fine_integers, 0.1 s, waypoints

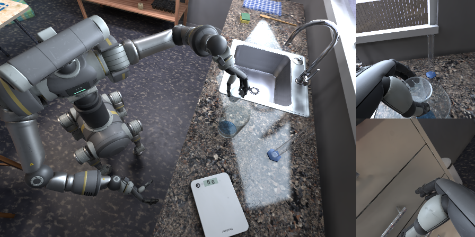R 675 63 76, 23 94 -24, 94 -28 -19, 81, tips 13 -10 103, 18 87 105, 3 90 105, -11 90 102, -24 88 86. L 633 496 525, 47 -31 -83, -62 -78 -5, 40, tips 13 -13 105, 17 -65 105, 3 -66 105, -11 -61 102, -23 -61 91. Camera 852 15 1070, -40 35 -85, 58 81 6
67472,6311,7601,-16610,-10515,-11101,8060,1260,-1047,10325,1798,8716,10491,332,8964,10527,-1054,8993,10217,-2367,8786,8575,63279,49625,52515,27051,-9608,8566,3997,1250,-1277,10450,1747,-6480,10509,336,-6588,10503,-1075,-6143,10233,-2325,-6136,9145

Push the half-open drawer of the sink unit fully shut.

66828,5801,7623,-16542,-10580,-11035,8060,1252,-1034,10329,1810,8924,10488,330,8961,10528,-1056,8989,10218,-2368,8783,8577,62173,46254,52579,25751,-9813,9575,2504,1285,-2498,10243,1759,-5773,10433,325,-6199,10389,-1024,-5873,10151,-2328,-6120,9144
